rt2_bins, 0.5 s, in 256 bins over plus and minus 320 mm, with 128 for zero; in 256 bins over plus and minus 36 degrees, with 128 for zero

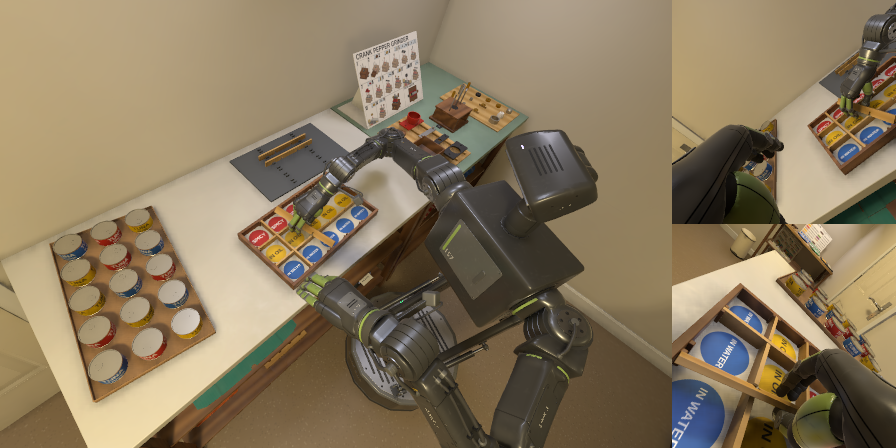R 410 -334 24, 20 -1 -98, 91 36 18, 13, tips 16 47 121, 21 73 125, 4 77 125, -9 40 61, -20 34 60. L 474 10 244, 10 -27 -96, -34 89 -29, 96, tips 15 12 123, 21 -106 124, 4 -106 125, -13 -107 122, -28 -104 102. Base. Camera 626 220 851, -31 -52 -80, -92 37 12

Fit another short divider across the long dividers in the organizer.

0 128 127 128 145 123 152 210 128 128 128 128 130 128 128 128 128 128 128 128 128 128 128 128 128 128 128 128 128 0 128 128 128 128 128 128 128 128 128 128 128 128 128 128 128 128 128 128
